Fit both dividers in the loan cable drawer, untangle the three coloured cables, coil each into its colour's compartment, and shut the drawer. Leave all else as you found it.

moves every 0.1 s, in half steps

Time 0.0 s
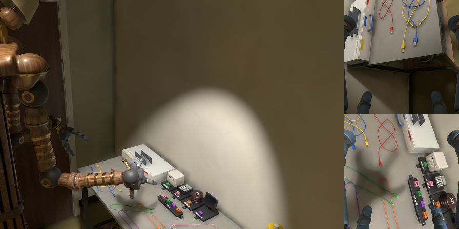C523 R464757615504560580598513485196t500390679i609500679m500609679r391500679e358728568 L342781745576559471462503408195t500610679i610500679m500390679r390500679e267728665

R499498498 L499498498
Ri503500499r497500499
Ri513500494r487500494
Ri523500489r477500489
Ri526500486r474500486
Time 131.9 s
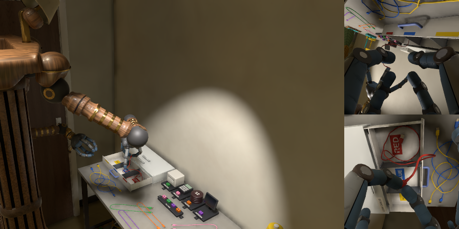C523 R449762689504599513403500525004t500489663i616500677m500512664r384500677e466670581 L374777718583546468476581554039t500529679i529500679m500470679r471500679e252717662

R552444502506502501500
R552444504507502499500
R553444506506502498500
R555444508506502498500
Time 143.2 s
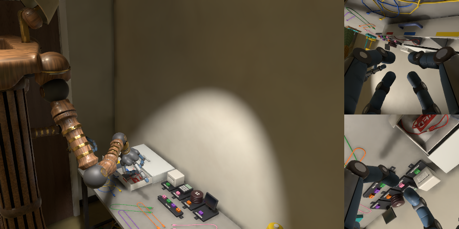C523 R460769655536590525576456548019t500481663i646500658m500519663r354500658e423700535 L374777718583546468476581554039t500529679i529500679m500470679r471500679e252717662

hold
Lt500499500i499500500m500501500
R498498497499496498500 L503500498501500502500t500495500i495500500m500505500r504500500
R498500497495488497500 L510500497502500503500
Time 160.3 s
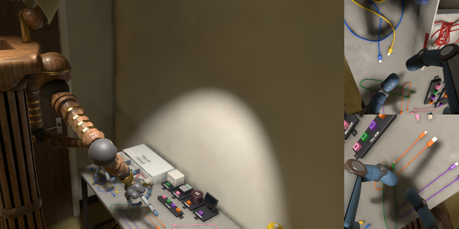C523 R477782595541588525428548449024t500478663i646500658m500522663r354500657e439648502 L423792664534593510514484598023t500523662i645500658m500481662r354500658e297728679

L494510489515526503500t500499499i499500500m500502499r501500500
L494510489515526503500t500498499i497500502m500503499r503500503
L494508487514526504500t500498498i492500507m500505498r507500506
L494508487515526506500i492500506r508500507
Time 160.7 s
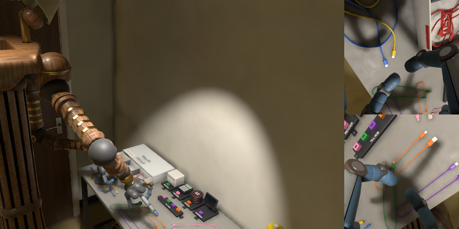C523 R477782595541588525428548449024t500478663i646500658m500522663r354500657e439648502 L422794661534593514534474590017t500520661i638500664m500484660r359500662e298728679

L494508489515526506500t500500502i504500497m500496503r495500496
L494506489514526504500i506500495m500495503r494500495
L496508488514526504500i509500493r495500496
L494508487514526504500r496500496
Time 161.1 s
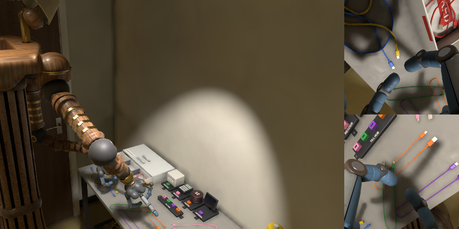C523 R477782595541588525428548449024t500478663i646500658m500522663r354500657e439648502 L422796659533593518553466578020t500520663i641500662m500481663r356500660e299728679

L494506489514524504500i505500496m500499500r498500498
L495506491512520506500
L495508491509518505500
L495506494509518505500
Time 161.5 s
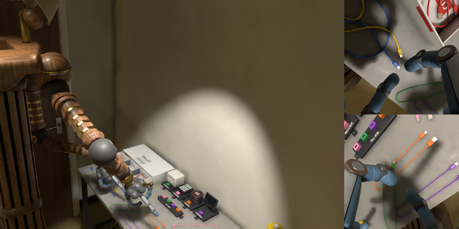C523 R477782595541588525428548449024t500478663i646500658m500522663r354500657e439648502 L421798657532592521567462564020t500520663i644500659m500480663r355500658e301728678

L495502494508514504500i502500498
L496502495504510502500
L496502495504508502500
Li503500497
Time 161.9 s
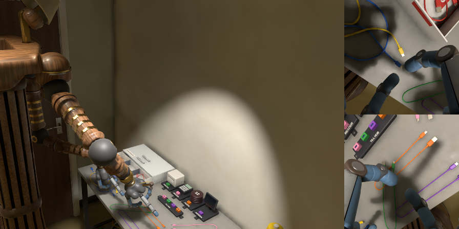C523 R477782595541588525428548449024t500478663i646500658m500522663r354500657e439648502 L421799656531592523574461556020t500520663i644500660m500480663r355500658e301728678

L497500500502502499500
hold
L497498500500500500500
hold
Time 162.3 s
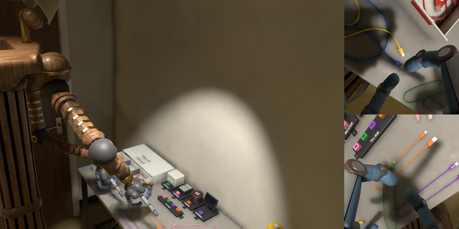C523 R477782595541588525428548449024t500478663i646500658m500522663r354500657e439648502 L421799655532592523574461555020t500520663i644500660m500480663r355500658e301728678

hold
hold
L501508504497498505500
L507518509492498512500
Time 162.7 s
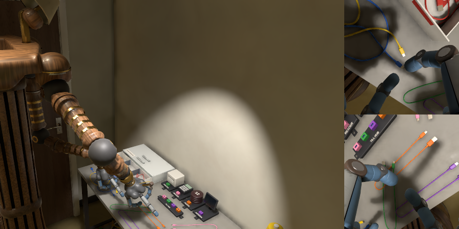C523 R477782595541588525428548449024t500478663i646500658m500522663r354500657e439648502 L421801656529593522575464556020t500520663i644500660m500480663r355500658e302728677

L514528514485496517500
L517536518483494521500
L521540519480492523500
L521542519480492523500
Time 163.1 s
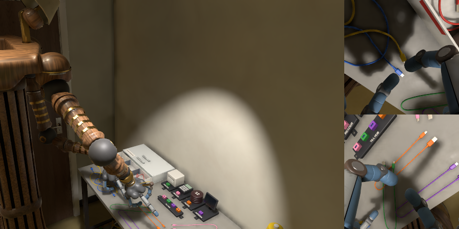C523 R477782595541588525428548449024t500478663i646500658m500522663r354500657e439648503 L425810659512599510576485563020t500520663i644500660m500480663r355500658e314727677

L514540514485494517500
L506536508492498509500
L501530504
L497522502
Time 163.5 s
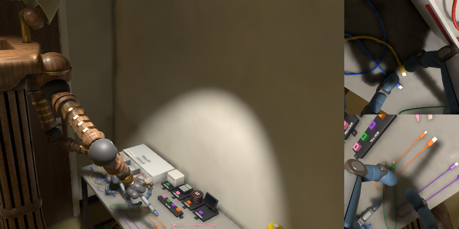C523 R477782595541588525428548449024t500478663i646500658m500522663r354500657e438648502 L427818661505600505576493565020t500520663i644500660m500480662r355500658e322725677

L498512501
hold
Lm500497502
Lt500497500i502500498m500500503
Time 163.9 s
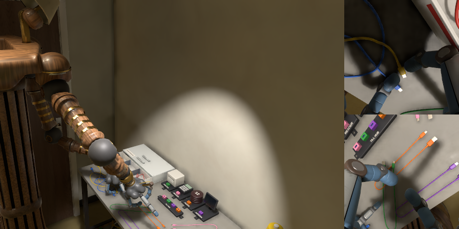C523 R477782595541588525428548449024t500478663i646500658m500522663r354500657e439648502 L427819661506600504576493565018t500520663i644500660m500482661r355500658e323725677

Lt500495500m500502502
Lt500495500
Lt500495500i503500497m500503502
Lt500495500m500503502
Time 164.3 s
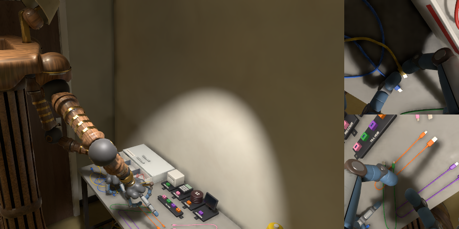C523 R477782595541588525428548449024t500478663i646500658m500522663r354500657e439648502 L427819661505600504576493565008t500514663i642500661m501486662r355500658e323725677

Lt500499499m499499500
Lt500497497i501500499m499503497r504500503
Lt500495495i497500502m500506494r508500506
Li493500505r508500506
